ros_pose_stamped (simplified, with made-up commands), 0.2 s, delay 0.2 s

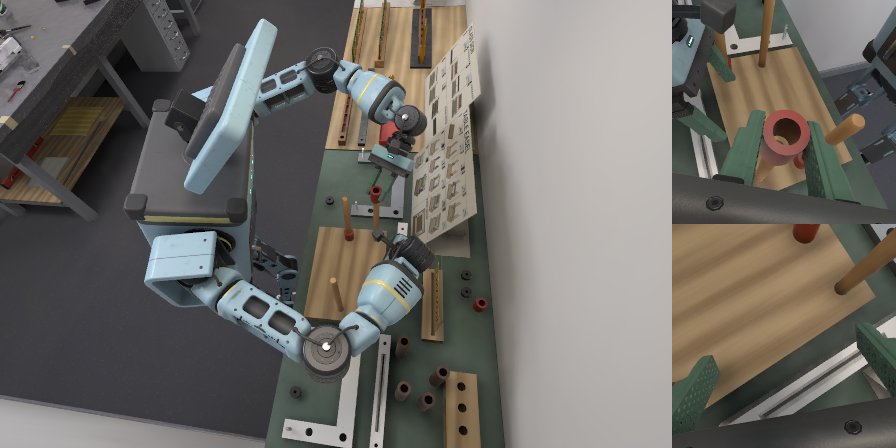R 456 -152 135, -29 40 -87, 53 82 20, 109. L 451 -29 291, -51 -58 -64, -75 66 0, 31. Base. Camera 374 -602 1084, -4 52 -85, 99 -7 -9
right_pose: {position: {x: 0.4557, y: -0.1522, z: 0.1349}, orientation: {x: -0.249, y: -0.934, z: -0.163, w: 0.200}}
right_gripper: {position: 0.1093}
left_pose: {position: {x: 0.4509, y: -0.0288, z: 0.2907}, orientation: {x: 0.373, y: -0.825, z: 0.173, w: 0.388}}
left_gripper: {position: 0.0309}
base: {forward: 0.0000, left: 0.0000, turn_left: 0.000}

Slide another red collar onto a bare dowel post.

right_pose: {position: {x: 0.4556, y: -0.1523, z: 0.1348}, orientation: {x: -0.249, y: -0.934, z: -0.163, w: 0.200}}
left_pose: {position: {x: 0.4509, y: -0.0288, z: 0.2820}, orientation: {x: 0.373, y: -0.825, z: 0.173, w: 0.388}}
left_gripper: {position: 0.0000}
base: {forward: -0.0001, left: 0.0001, turn_left: 0.000}
